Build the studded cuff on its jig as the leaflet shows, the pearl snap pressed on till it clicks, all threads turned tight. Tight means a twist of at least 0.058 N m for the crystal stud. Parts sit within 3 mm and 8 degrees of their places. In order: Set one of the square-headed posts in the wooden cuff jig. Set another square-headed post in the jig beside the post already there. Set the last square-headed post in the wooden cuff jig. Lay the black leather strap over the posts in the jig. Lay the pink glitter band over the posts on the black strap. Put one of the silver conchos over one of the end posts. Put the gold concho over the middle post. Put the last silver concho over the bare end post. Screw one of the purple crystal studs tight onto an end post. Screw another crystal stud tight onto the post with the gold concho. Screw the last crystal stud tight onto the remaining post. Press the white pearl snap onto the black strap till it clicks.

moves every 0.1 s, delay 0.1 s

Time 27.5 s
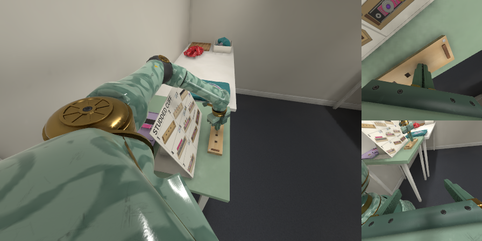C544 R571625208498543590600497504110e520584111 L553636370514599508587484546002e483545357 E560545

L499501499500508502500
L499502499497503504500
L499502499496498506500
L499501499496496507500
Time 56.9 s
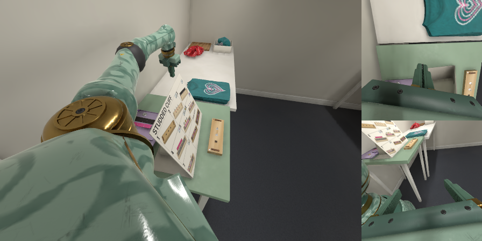C544 R571624208498543590600496504110e519583111 L493587436510598517585500447002e464535358 E560545

L550491469501505503500
L547500461500503503500
L543506455499502503500
L538511451498501503500e499498500
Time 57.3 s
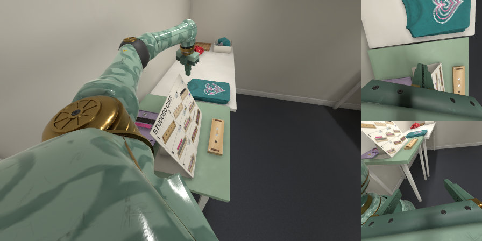C544 R571624208498543590600497504110e520584111 L515583424507598520581506441002e465533358 E560545

L533516448497501503500
L530519447497500503500
L527522447497500503500
L524525447498500503500
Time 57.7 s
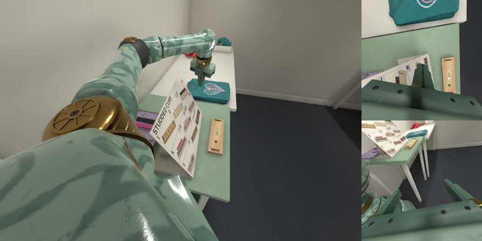C544 R571624208498543590600496504110e520584111 L530589403502598518580509440002e465533358 E560545

L522528446498500503500
L519529447498501503500e518503501
L517532447497501503500e519502500
L515533448498502503500e521506500
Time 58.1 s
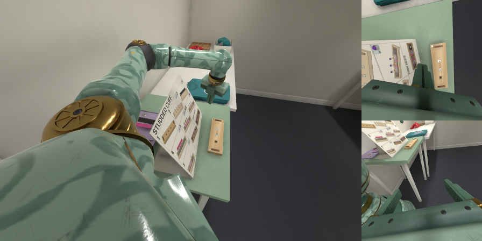C544 R571624208498543590600496504110e520583111 L539600379498599517579512440002e470535358 E560545

L513537449498503503500
L510539453498504503500
L508541460498507503500
L505542468498510502500
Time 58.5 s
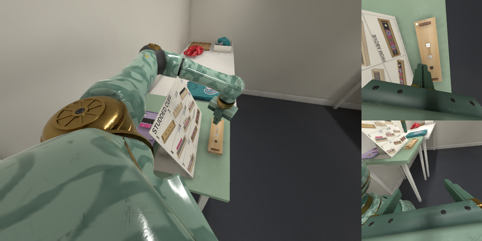C544 R571623208498543590600496504110e519583111 L545615358493599515575515436002e480538358 E560545

L502537480498508501500
L500528492499504500500
L500515498500502500500
hold
